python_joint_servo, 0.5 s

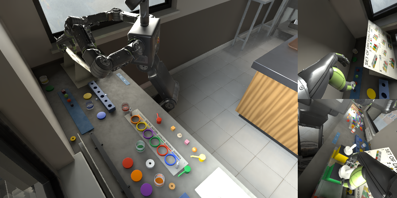R joints 89 20 -86 73 124 -84 -78, 462 -11 149, 1 1 -100, -64 77 0, 43, tips 15 17 125, 24 74 126, 6 75 125, -10 40 66, -22 40 59. L joints 142 73 -108 114 92 -85 40, 422 334 346, 1 0 -100, -100 0 -1, 59, tips 15 -10 124, 24 -84 126, 7 -84 125, -10 -40 66, -21 -39 59. Torso joints 455. Base. Camera -284 1176 962, 15 -67 -73, -97 -23 1
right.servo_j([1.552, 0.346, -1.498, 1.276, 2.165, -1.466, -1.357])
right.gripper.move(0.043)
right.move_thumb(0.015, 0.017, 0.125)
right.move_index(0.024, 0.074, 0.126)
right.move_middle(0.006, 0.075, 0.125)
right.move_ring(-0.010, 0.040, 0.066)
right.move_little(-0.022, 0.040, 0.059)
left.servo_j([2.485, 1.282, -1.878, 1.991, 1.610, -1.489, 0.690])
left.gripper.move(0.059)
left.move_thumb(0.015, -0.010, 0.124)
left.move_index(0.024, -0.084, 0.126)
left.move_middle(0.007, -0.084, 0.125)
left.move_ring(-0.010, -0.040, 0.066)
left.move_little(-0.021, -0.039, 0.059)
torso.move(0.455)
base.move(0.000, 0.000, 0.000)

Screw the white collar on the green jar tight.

right.servo_j([1.561, 0.406, -1.521, 1.372, 2.144, -1.338, -1.201])
right.gripper.move(0.024)
right.move_thumb(0.017, 0.045, 0.118)
right.move_index(0.023, 0.059, 0.122)
right.move_middle(0.006, 0.061, 0.121)
right.move_ring(-0.010, 0.040, 0.061)
right.move_little(-0.020, 0.040, 0.055)
left.servo_j([2.484, 1.284, -1.879, 1.995, 1.608, -1.487, 0.692])
left.move_index(0.024, -0.085, 0.126)
left.move_little(-0.022, -0.039, 0.059)
torso.move(0.456)
